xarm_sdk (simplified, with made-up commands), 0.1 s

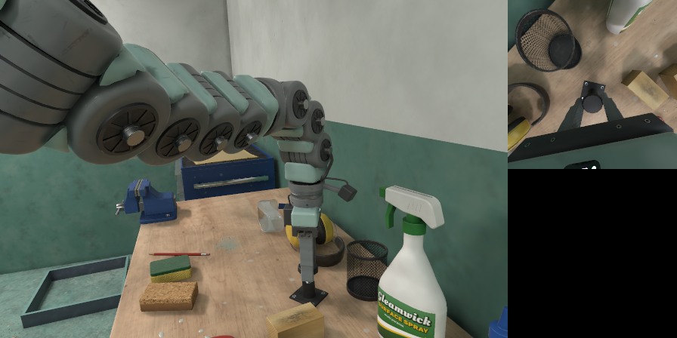R 497 418 66, 0 1 -100, -30 -96 0, 40. Base. Camera 379 -201 434, 3 97 -23, 100 -5 -7
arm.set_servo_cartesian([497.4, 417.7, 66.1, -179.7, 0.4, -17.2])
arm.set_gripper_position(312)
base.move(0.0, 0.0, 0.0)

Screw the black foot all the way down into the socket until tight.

arm.set_servo_cartesian([496.0, 415.8, 62.9, -180.0, -0.1, -45.7])
arm.set_gripper_position(236)
base.move(0.0, -0.1, 0.0)
